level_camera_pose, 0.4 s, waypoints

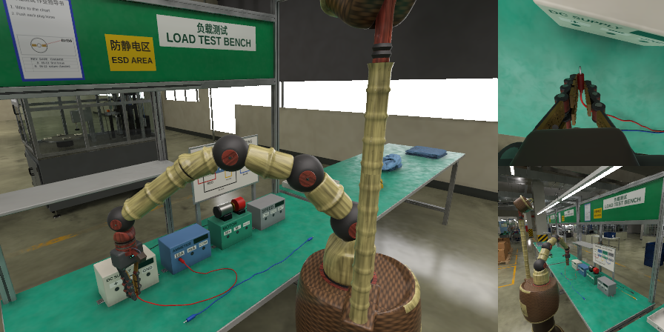R -418 694 845, 0 100 1, 55 -1 84, 11. Base. Camera 785, -1 29 96, 100 3 0
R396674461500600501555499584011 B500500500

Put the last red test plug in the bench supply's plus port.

R383677463499600500573501568000
